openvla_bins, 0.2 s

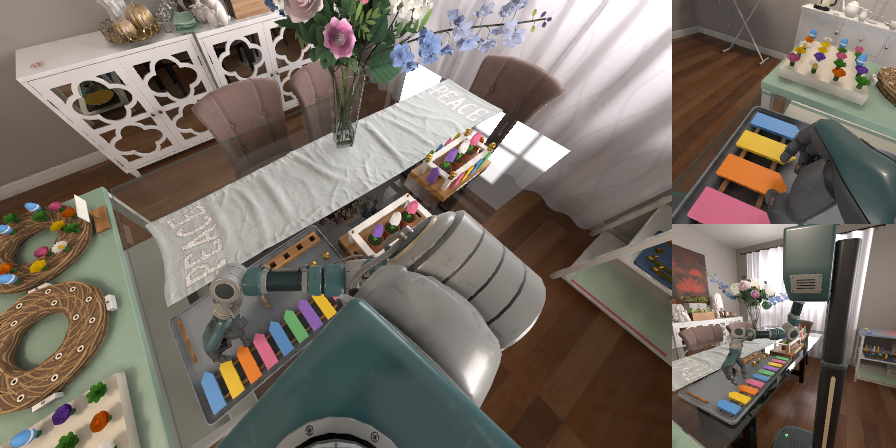R -270 344 607, 26 74 62, -79 54 -31, 22, tips 15 21 124, 16 73 126, 6 43 74, -10 40 66, -21 39 60. Base. Head -46 60. Camera 755, 0 -50 -87

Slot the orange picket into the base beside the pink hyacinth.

129 134 138 128 128 128 58 128 128 128 128 128 128 128 128 128 128 128 128 128 128 128 128 128 128 128 128
